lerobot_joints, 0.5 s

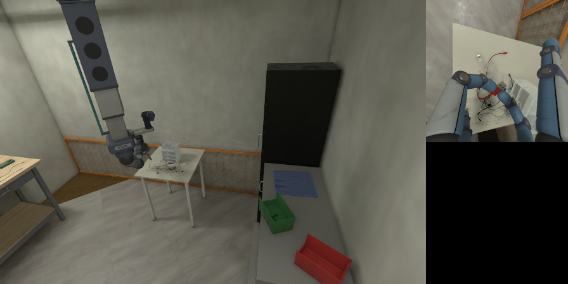R joints -71 42 88 1 -110 55, 184 533 957, 11 32 -94, 95 23 19, 10, tips 0 -13 131, 101 0 140, 0 13 131, -101 0 140. Torso joints 352. Base. Camera -4 -1476 2142, 38 78 -50, 88 -46 -6
{"j1.pos": -70.9, "j2.pos": 41.6, "j3.pos": 88.2, "j4.pos": 0.6, "j5.pos": -109.9, "j6.pos": 55.1, "grip.pos": 6, "thumb_x.pos": 0.0, "thumb_y.pos": -12.8, "thumb_z.pos": 131.4, "index_x.pos": 101.4, "index_y.pos": 0.0, "index_z.pos": 139.8, "middle_x.pos": 0.0, "middle_y.pos": 12.7, "middle_z.pos": 131.5, "ring_x.pos": -101.4, "ring_y.pos": 0.1, "ring_z.pos": 139.8, "t1.pos": 352.1, "forward.pos": 0.0, "left.pos": 0.0, "turn_left.pos": 0.0}

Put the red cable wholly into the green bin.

{"j1.pos": -67.5, "j2.pos": 51.5, "j3.pos": 89.2, "j4.pos": -0.5, "j5.pos": -111.0, "j6.pos": 66.4, "grip.pos": 0, "thumb_x.pos": 0.0, "thumb_y.pos": -6.3, "thumb_z.pos": 127.1, "index_x.pos": 101.2, "index_y.pos": 0.1, "index_z.pos": 140.0, "middle_x.pos": 0.0, "middle_y.pos": 2.5, "middle_z.pos": 124.7, "ring_x.pos": -101.3, "ring_y.pos": 0.0, "ring_z.pos": 139.9, "t1.pos": 352.2, "forward.pos": 0.1, "left.pos": 0.0, "turn_left.pos": 0.0}
